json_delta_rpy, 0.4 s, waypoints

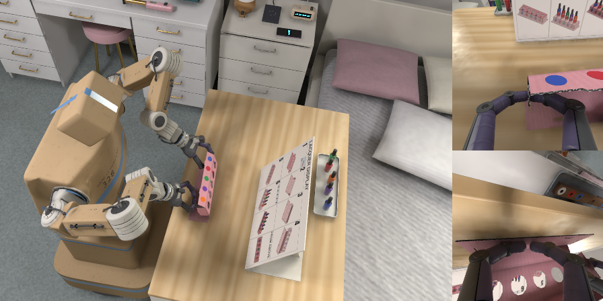R 428 -42 6, 60 35 -72, -31 93 20, 4, tips 0 -10 129, 0 11 130. L 465 108 47, 74 -1 -67, -3 -100 -1, 0, tips 0 9 129, 0 -5 130. Base. Camera 586 -772 1404, -5 57 -82, 99 16 5

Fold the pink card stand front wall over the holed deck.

{"right": {"position": {"x": 1.6, "y": 0.0, "z": -6.8}, "rotation": {"roll": 0.3, "pitch": 0.5, "yaw": 0.1}, "grip": 0.10, "thumb": {"thumb_x": 0.0, "thumb_y": -9.0, "thumb_z": 7.0}, "index": {"index_x": 0.0, "index_y": 0.3, "index_z": 0.2}}, "left": {"position": {"x": 21.5, "y": -0.6, "z": -24.3}, "rotation": {"roll": 0.0, "pitch": -1.6, "yaw": 0.1}, "thumb": {"thumb_x": 0.0, "thumb_y": -9.1, "thumb_z": -6.1}, "index": {"index_x": 0.0, "index_y": 17.9, "index_z": -12.6}}, "base": {"forward": 0.1, "left": -0.1, "turn_left": 0.0}}
